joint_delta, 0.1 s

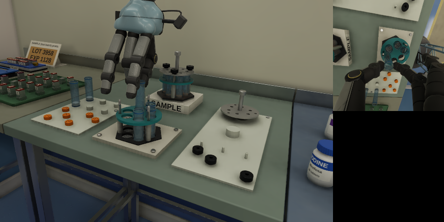R joints 15 72 -21 115 97 19 69, 446 -278 135, -6 1 -100, -99 15 6, 19, tips 0 -22 175, 30 95 176, 0 21 177, -30 95 176. Torso joints 954. Camera -119 -462 295, 91 18 -37, 21 -98 4

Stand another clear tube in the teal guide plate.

R500500500500501500499485t500511496i500500500m500484494r500500499
